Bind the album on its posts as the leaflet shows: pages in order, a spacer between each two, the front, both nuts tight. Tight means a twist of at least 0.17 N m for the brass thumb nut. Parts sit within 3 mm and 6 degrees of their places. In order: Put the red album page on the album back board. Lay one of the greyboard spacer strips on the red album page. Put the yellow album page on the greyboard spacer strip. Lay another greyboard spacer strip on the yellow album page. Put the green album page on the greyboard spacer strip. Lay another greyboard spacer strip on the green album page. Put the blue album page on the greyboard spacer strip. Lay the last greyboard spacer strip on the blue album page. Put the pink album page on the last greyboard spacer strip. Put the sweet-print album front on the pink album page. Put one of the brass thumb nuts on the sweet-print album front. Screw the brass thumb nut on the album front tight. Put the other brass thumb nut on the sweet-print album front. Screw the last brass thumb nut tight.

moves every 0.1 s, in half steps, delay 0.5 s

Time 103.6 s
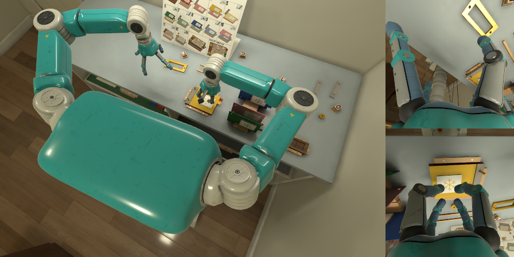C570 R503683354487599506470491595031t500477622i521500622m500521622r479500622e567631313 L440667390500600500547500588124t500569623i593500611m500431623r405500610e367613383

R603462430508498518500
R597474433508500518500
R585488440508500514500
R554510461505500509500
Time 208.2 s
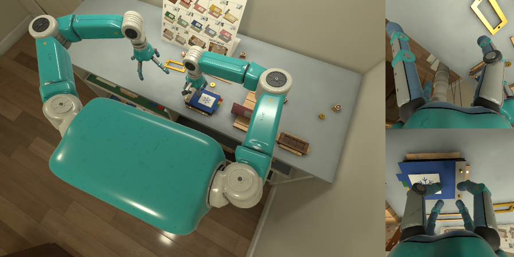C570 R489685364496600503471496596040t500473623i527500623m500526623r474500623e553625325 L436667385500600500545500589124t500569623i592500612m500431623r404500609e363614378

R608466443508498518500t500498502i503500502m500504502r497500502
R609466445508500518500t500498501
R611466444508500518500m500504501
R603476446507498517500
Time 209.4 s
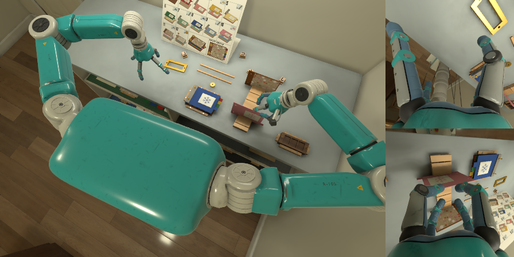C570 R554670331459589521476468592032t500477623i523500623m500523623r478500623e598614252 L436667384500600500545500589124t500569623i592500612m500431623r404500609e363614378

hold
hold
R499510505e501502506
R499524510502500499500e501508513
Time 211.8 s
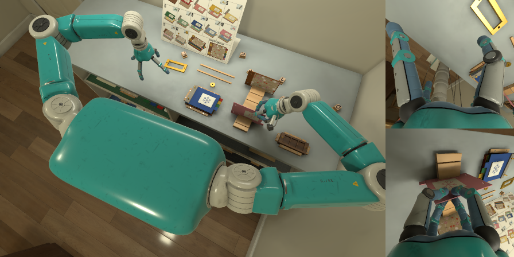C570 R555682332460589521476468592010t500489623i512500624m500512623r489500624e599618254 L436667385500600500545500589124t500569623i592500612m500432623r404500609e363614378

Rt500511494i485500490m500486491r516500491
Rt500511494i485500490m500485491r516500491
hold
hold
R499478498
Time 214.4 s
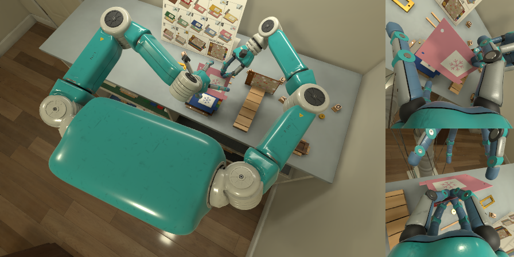C570 R517656364430560462476530592002t500493623i507500623m500508623r492500623e571626313 L499655355530574561533432566124t500569623i592500612m500432623r404500609e430606372

Ri486499492r514499492
hold
hold
Ri486499491r514499491 L503512505
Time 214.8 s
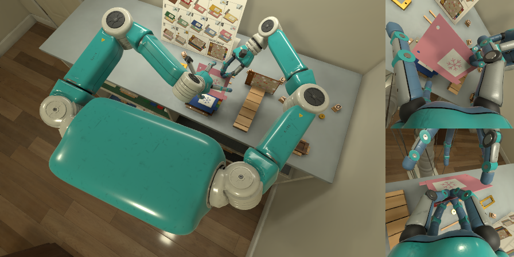C570 R517656364430560462476530592002t500493623i507500623m500508623r493500623e571626313 L501655355531574560533432566124t500569623i592500612m500432623r404500609e431606372

Ri486499491r514499491 L508526509501502502500
Ri486499491r514499491 L510528513
Ri486499492r514499492 L510522513
Ri486499492r514499492 L507520512
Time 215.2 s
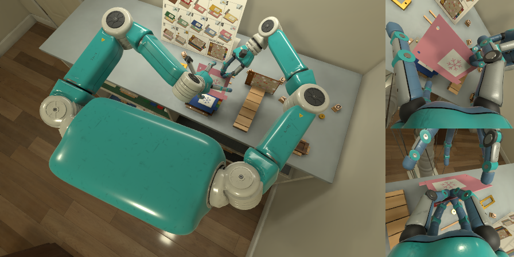C570 R517656364430560462476530592002t500493623i507500623m500508623r492500623e571626313 L500655355531574560533432566124t500569623i592500612m500432623r404500609e431606372

Ri486499492r514499492 L505516513502500499500
Ri486498491r514498492
Ri486498491r514498492
Ri486498491r514498492 L499498498
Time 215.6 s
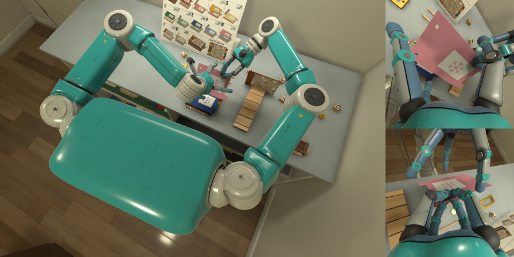C570 R517656364430560462476530592002t500493623i507500623m500508623r492500623e571626313 L502660357531574560534432565124t500569623i592500612m500432623r404500609e431609372

Ri486498492r514498492 Lt500495500m500505500
Ri486498492r514498492 L499498498
Ri486498492r514498492 Lt500496500m500505500
Ri486498491r514498492 Lt500497500m500504500
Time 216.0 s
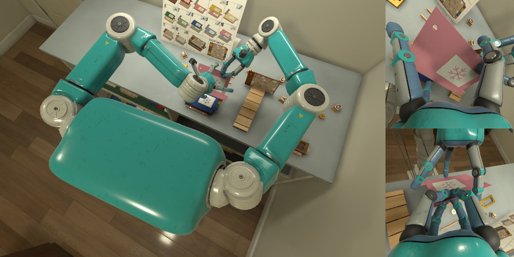C570 R517656364430560462476530592002t500493623i507500623m500508623r492500623e571626313 L503663360531573561534432565124t500569623i592500612m500432623r404500609e431611372

Rt500510494i486498491r514498492 Lm500504500
Ri486498491r514498492 Lt500498500m500504500
Ri486498492r514498492 Lt500497500m500505500
Ri486498492m500486491r514498492 Lt500497500m500505500
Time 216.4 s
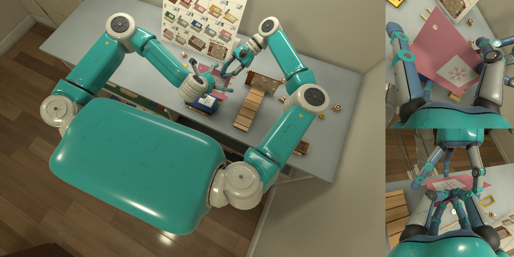C570 R517656364430560462476530592002t500493623i507500623m500508623r492500623e571626313 L503663360531573561534432565116t500565623i592500612m500435623r404500609e431611372

Ri486498492r514498492 Lt500497500m500505500
Ri486498491r514498492 Lt500499500m500501500
Ri486498491r514498492 Lt500497501i503500497m500506501r501500501
Ri486498491r514498492 Lt500495501i501500500m500510501r505500504
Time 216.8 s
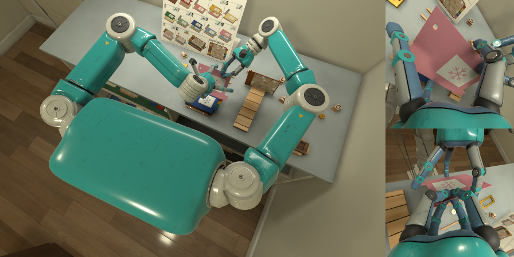C570 R517656364430560462476530592002t500493623i507500623m500508623r492500623e571626313 L503663360531573561534432565108t500561623i592500612m500440623r404500609e431611372

Ri486498492r514498492 Li498500502
Ri486498492r514498492 Lt500493500i497500503m500511500r505500504
Ri486498492r514498492 Li496500503r505500504
Ri486498492r514498492 Li496500503r505500504
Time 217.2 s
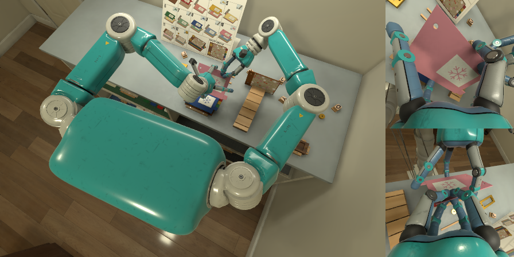C570 R517656364430560462476530592001t500493623i507500623m500508623r492500623e571626313 L503663360531573561534432565104t500560623i592500612m500442623r404500609e431611372

Ri486498492r514498492 Lr506500504
Rt500505497i493499496m500493496r507499496
Rt500501500i499500500m500499500r501500500
Rt500499500i501500500m500501500r499500500 Lr504500502
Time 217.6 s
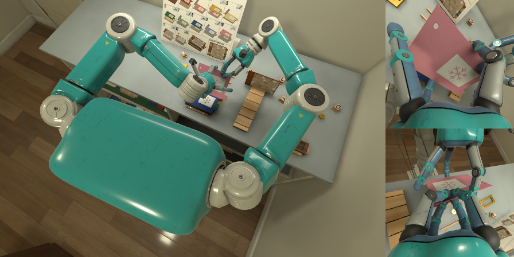C570 R517656364430560462476530592001t500493623i507500623m500508623r492500623e571626313 L503663360531573561534432565102t500559624i590500614m500444623r409500613e431611372

Rt500497500i503500500m500502500r497500500
Rt500496499i504500499m500504499r496500499 Lm500511501r504500502
Rt500492500i509500500m500508500r492500500
Rt500492500i509500500m500509500r492500500
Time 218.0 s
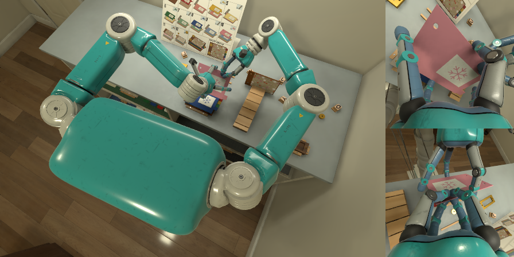C570 R517656364430560462476530592002t500493623i508500623m500508623r492500623e571626313 L503663360531573561534432565101t500558623i586500617m500443623r415500617e431611372

Rt500495500i506500500m500506500r495500500
Rt500498500i502500500
hold
R505492501t500495500i505500500m500505500r494500500 L495504491
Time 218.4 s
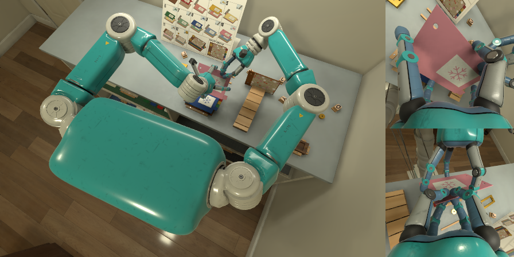C570 R517656364430560462476530592008t500489623i510500623m500510623r489500623e571626313 L503663360531573561534432565102t500558623i586500617m500443623r419500619e431611372

R516484507 L489516481
R533474516503500498500 L483534475489500504500
R554466521507500496500 L478550478472500512500
R579478520518500492500 L476554491458500520500
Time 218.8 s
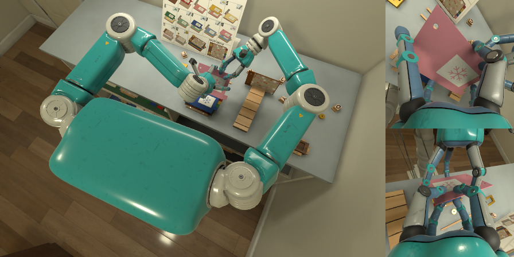C570 R517656364430560462476530592022t500482623i518500623m500518623r483500623e571626313 L503663360531573561534432565101t500558623i586500617m500443623r420500620e431611372

R600502513534500482500e534474471 L482548508450498522500
R614522504544500476500e552476451 L485542518445498525500
R617532501550500475500 L486540520445500525500
R619536501552500474500 L486544520450500522500
